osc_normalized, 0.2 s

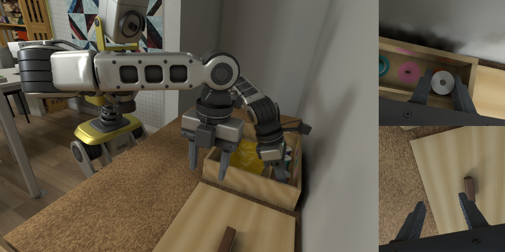R 546 -172 967, 0 0 -100, 98 17 0, 55. L 674 47 864, 46 9 -88, 17 -99 -1, 30. Base. Camera 714 -485 1241, -52 73 -44, 80 60 5

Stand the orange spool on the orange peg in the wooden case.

[0.000, 0.000, 0.000, 0.000, 0.000, 0.000, 0.00, 0.001, -0.001, -0.029, 0.000, 0.000, 0.000, 0.55, 0.000, 0.000, 0.000]
